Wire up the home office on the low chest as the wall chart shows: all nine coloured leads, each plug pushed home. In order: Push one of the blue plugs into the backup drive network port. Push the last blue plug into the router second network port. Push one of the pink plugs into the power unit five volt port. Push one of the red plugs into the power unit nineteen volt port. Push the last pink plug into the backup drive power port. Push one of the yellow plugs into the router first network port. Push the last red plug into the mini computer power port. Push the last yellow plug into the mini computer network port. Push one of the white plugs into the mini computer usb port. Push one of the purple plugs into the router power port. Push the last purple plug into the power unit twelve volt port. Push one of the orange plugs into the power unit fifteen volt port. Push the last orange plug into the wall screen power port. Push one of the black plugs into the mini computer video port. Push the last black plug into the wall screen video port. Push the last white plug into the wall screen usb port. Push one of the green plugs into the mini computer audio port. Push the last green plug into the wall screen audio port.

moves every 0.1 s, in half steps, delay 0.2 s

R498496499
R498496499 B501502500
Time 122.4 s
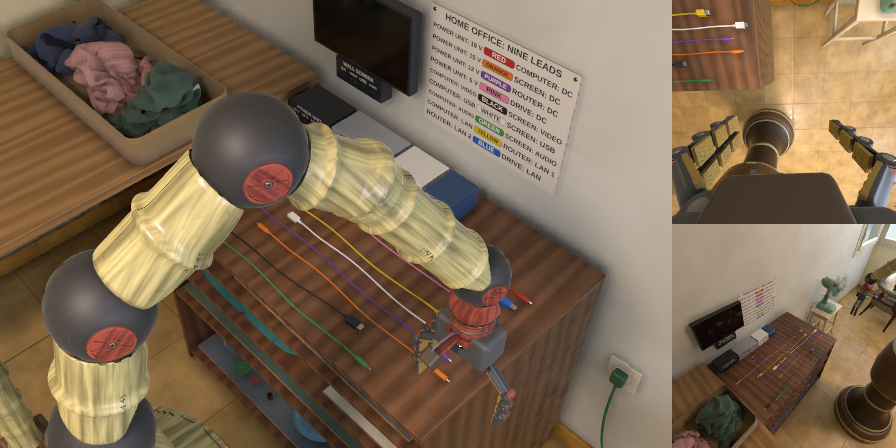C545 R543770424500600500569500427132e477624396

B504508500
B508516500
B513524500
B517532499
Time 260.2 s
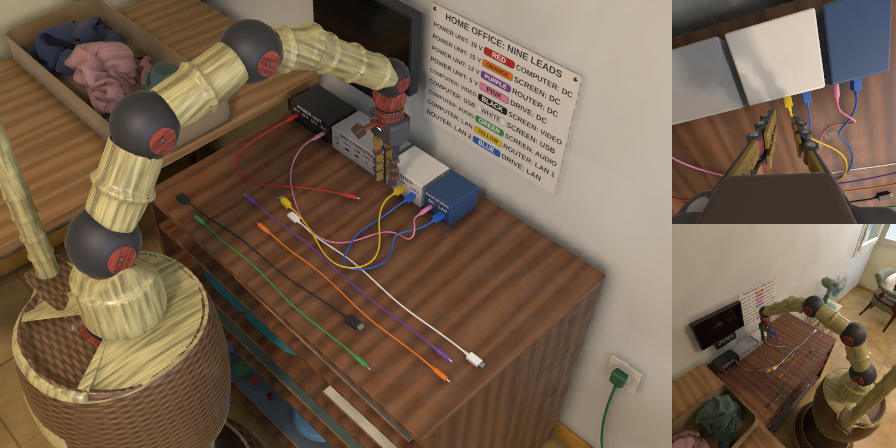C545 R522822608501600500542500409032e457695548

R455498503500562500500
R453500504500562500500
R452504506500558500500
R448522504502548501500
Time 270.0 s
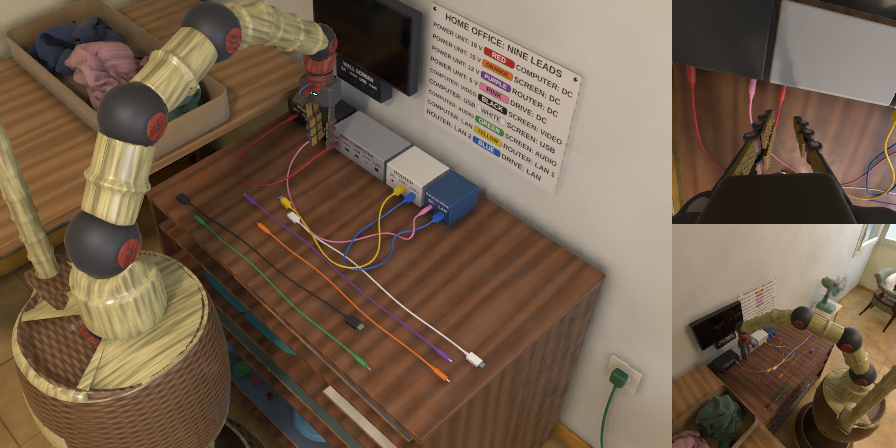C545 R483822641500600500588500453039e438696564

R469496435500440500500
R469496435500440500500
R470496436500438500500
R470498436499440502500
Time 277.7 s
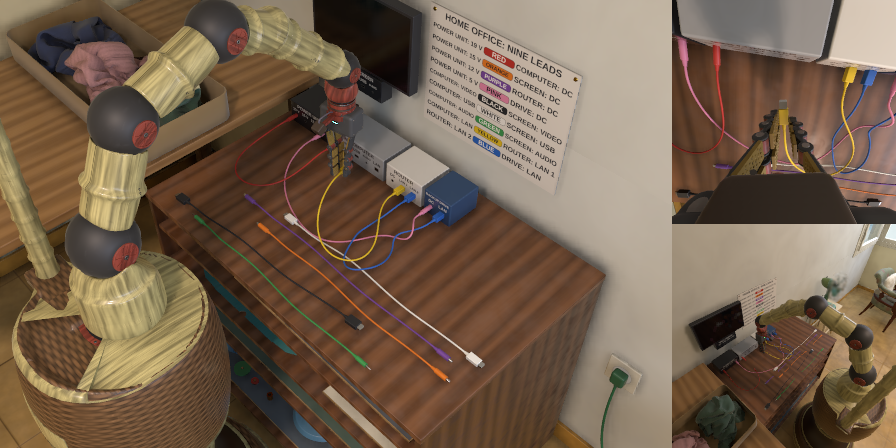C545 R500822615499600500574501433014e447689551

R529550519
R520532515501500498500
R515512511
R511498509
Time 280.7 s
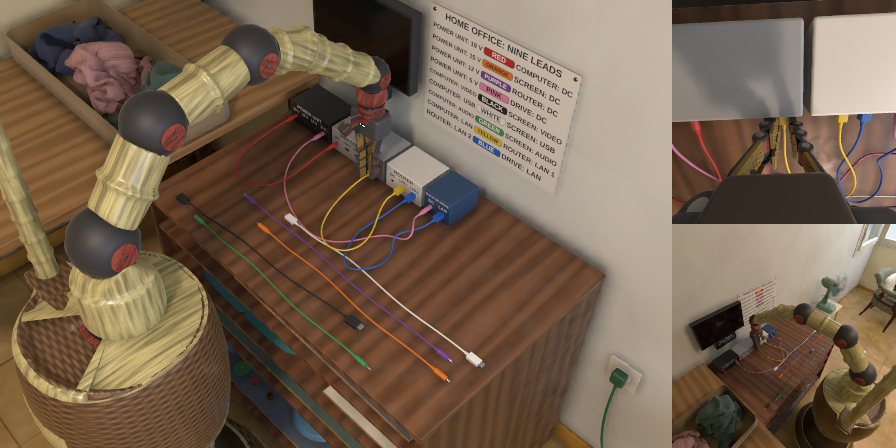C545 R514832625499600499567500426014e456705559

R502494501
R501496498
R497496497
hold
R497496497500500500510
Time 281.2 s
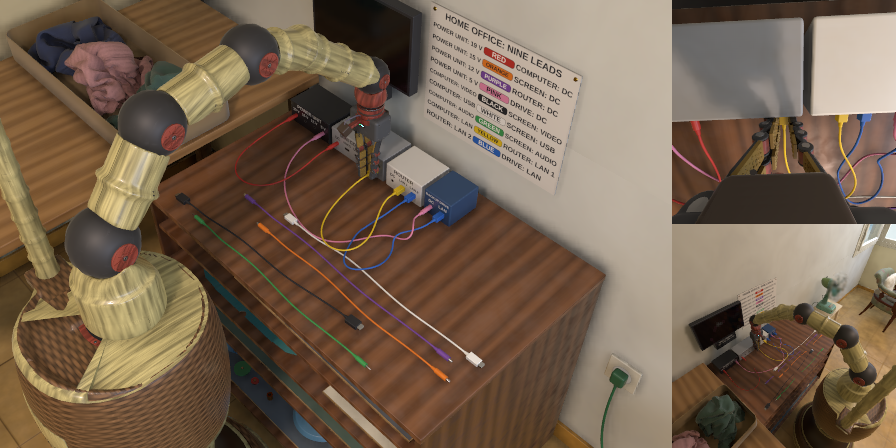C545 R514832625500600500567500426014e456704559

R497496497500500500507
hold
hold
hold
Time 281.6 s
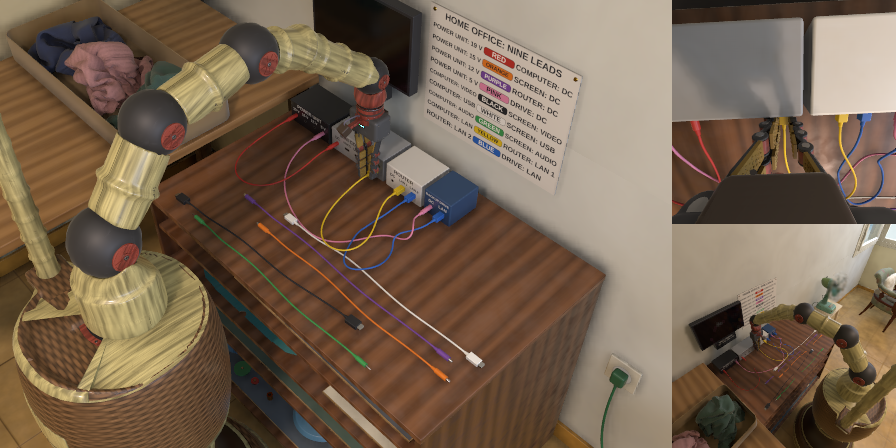C545 R514832625500600500567500426015e456704559

hold
hold
hold
hold
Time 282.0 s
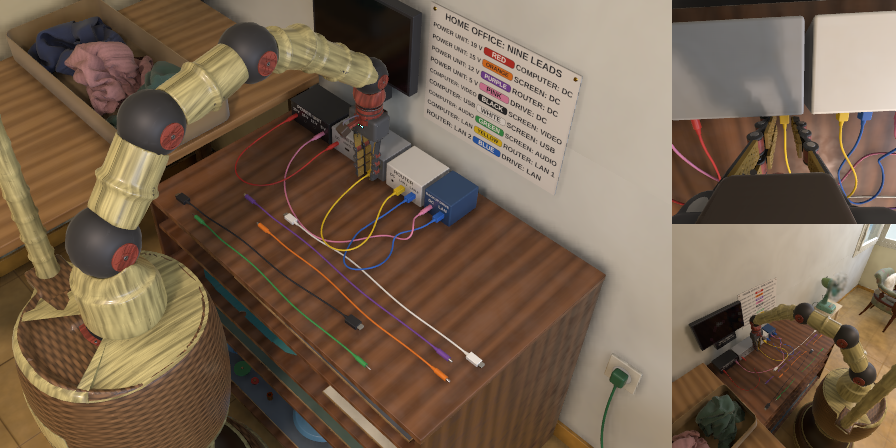C545 R513832625500600500567500426021e455704559

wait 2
R499478497
R496458494500498500523
R488440488500486500500
R475442477500470500500
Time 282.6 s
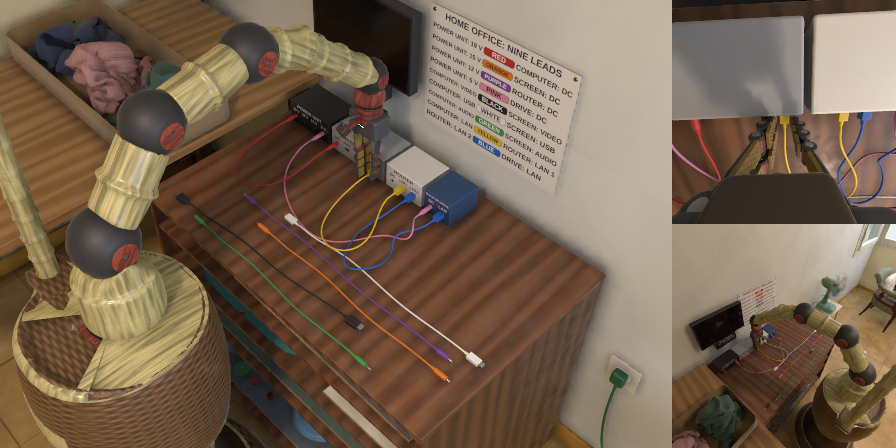C545 R513829625500600500568500426021e455702558

R461462469500456500500
R453484463499444502500
R450498460499438502500
R448500459499436502500
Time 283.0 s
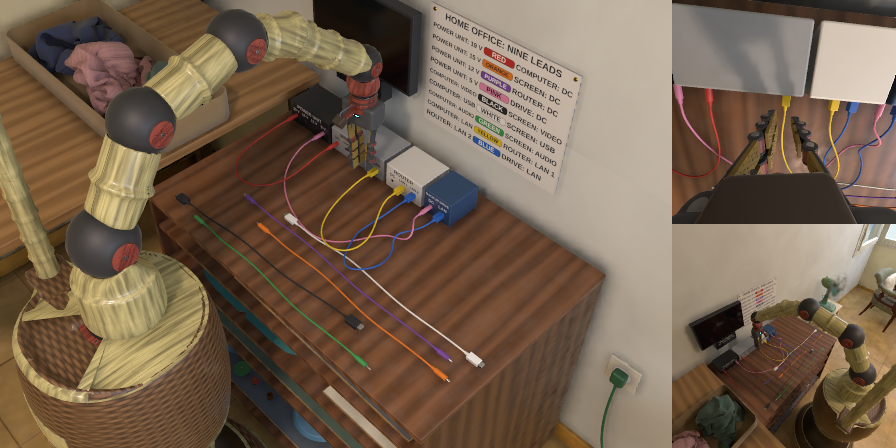C545 R507821621500600500583500444029e449692553

R446498458500436500500
R446498458500434500500
R448498459499434502500
R448498459499434502500
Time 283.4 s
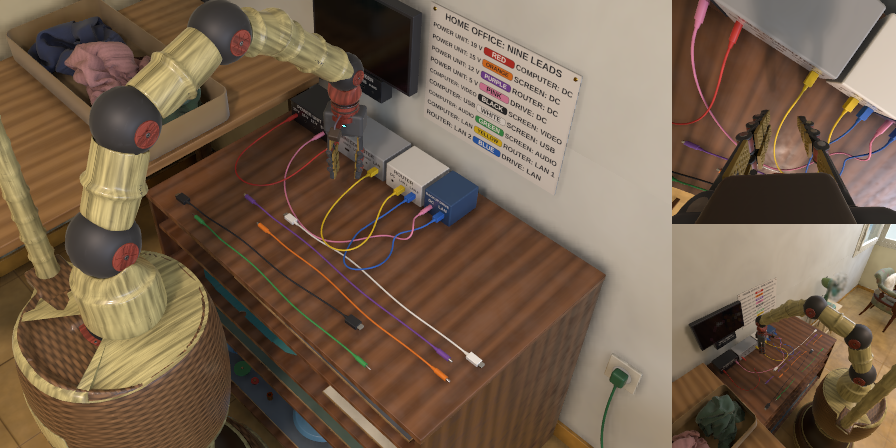C545 R495821612501600500600499492044e443685548

R448498459499436502500
R446498458499436502500
R446498458499436502500
R446502458500436500500
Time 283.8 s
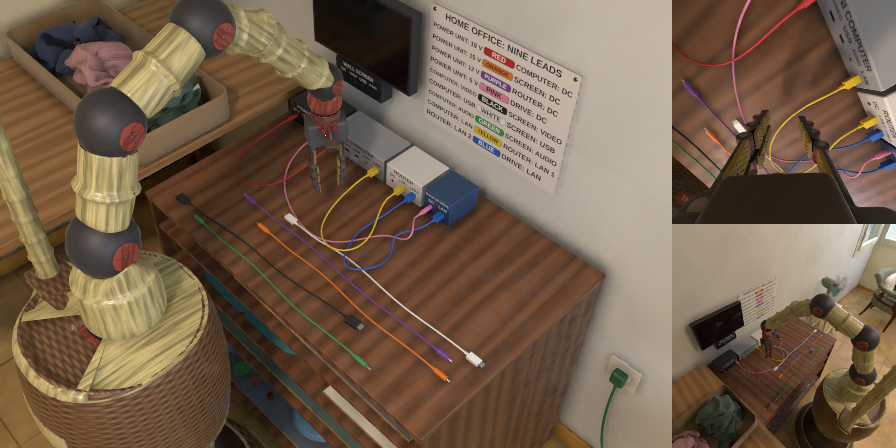C545 R486822605500600500595500532044e437680544

R444520457500446500500
R445538455499460502500
R456542464499478502500
R472534478
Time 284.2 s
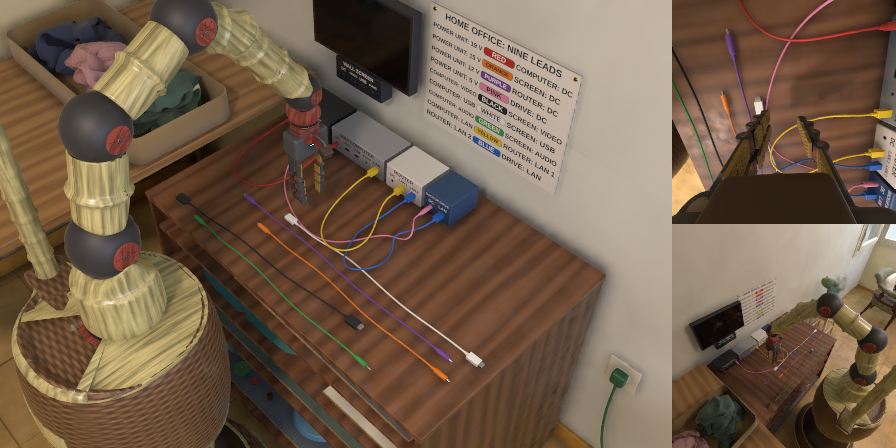C545 R473826595500600500572500569044e432677541

R488518488
hold
R501496498502500501500
hold
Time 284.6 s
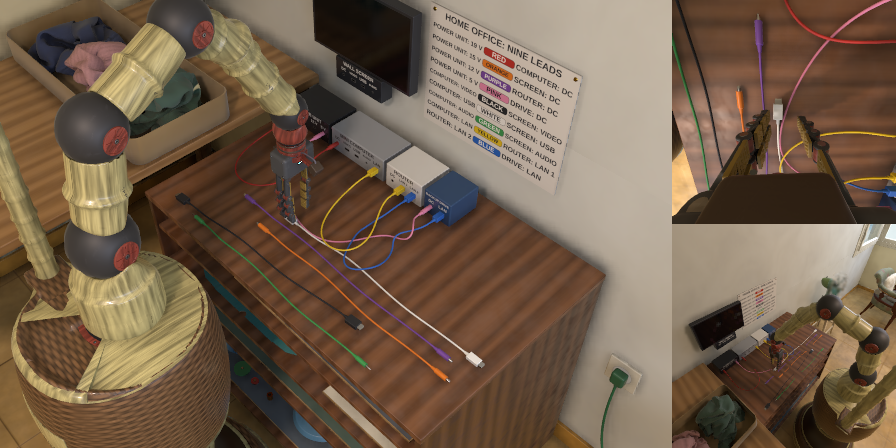C545 R470831593500600500570500572044e432679541

hold
R497500497500502500479
R494502493500506500500
R493504491500508500500
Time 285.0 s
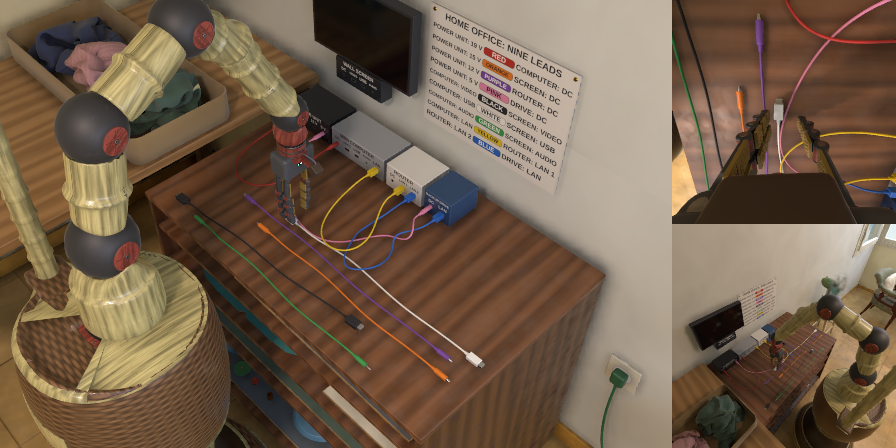C545 R470831593500600500570500572044e432679541

R493504491500510500500
R493510491
R494514493498504499500
R498516495
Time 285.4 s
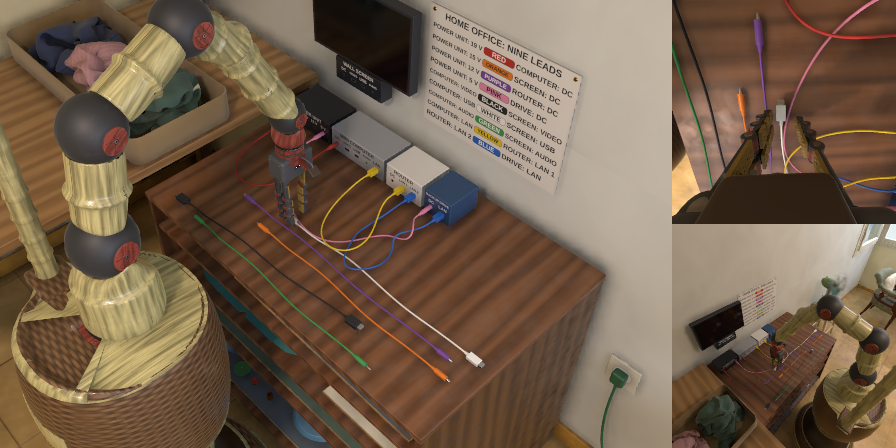C545 R468833591500600500574500567023e432679541

R499514497500502500500
hold
hold
R501496498
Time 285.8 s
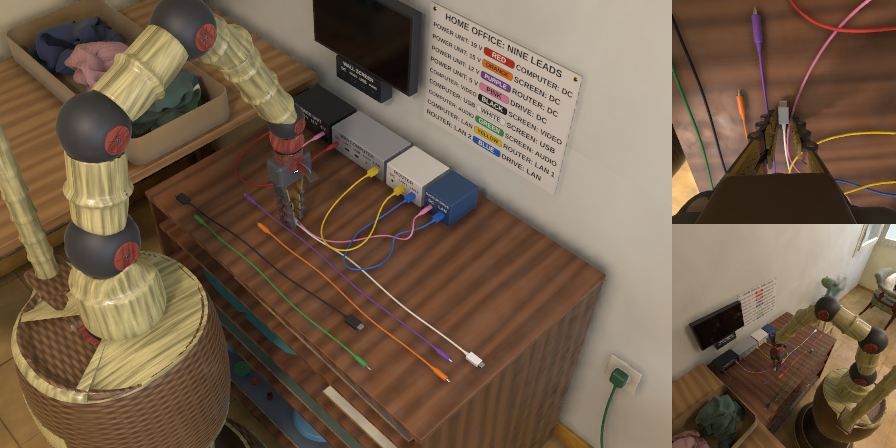C545 R468837591500600499575501567023e433681543

R501496498500500500493
hold
hold
R499498497
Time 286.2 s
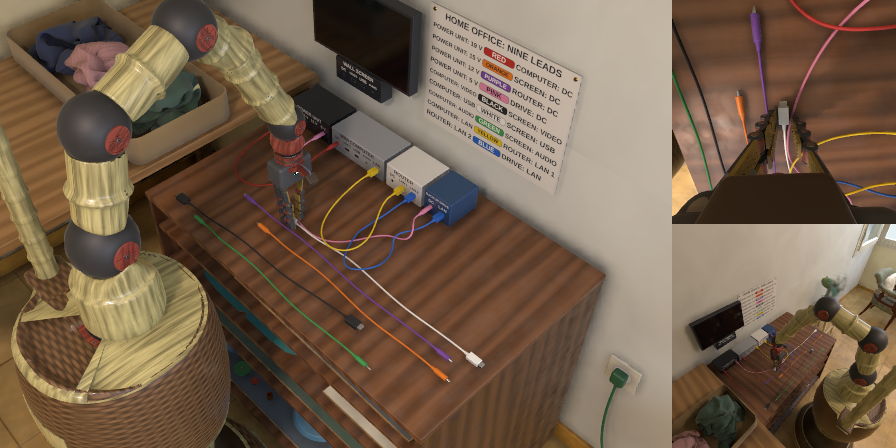C545 R468837591500600499575501567023e433681543

hold
hold
R493498501
R484498508
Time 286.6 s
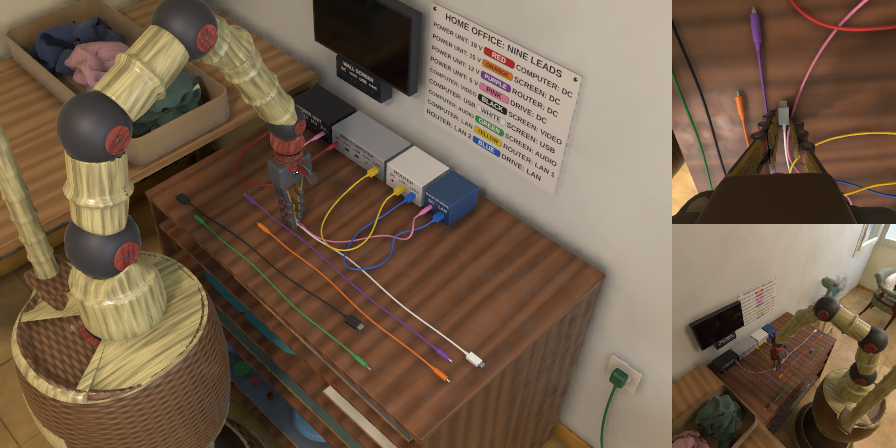C545 R468837591500600499575501566017e433681543

R477498514
R476498516
R476496516
R476496516
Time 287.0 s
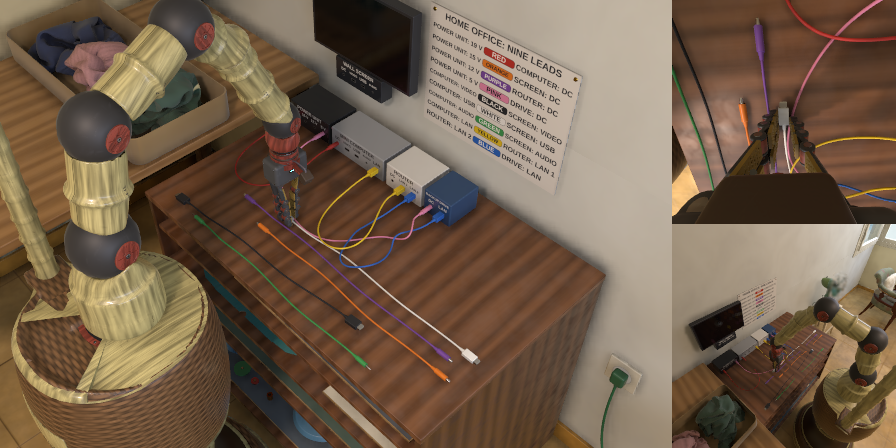C545 R463837594500600499575501567017e431681544

R482496512
hold
hold
hold
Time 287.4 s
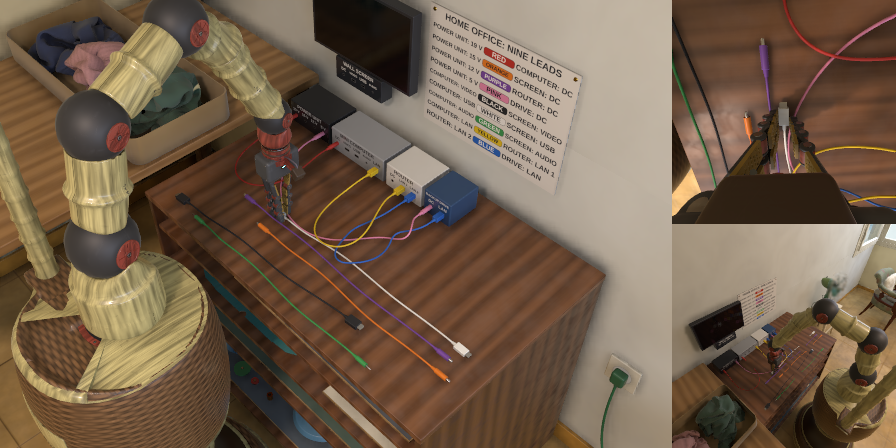C545 R460837596500600499575501567017e429681546

R499496497
R499498497
R499502497
R501506498
R501508498
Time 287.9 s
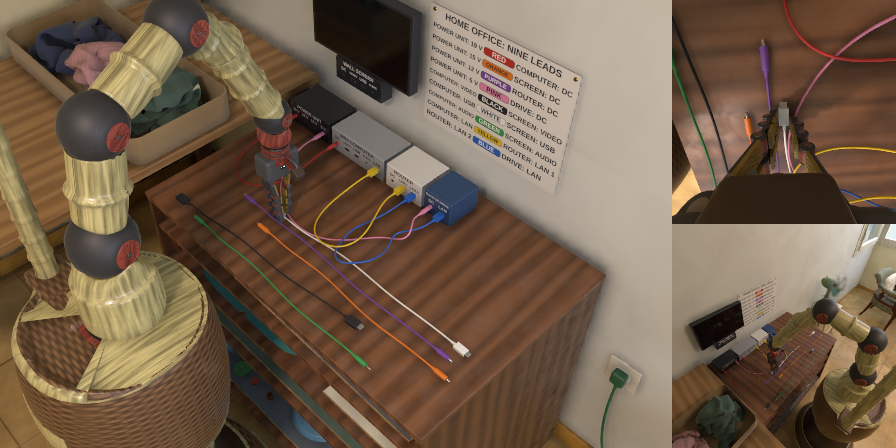C545 R460837596500600499575501567017e429681546

R501512498
R501498498
hold
hold
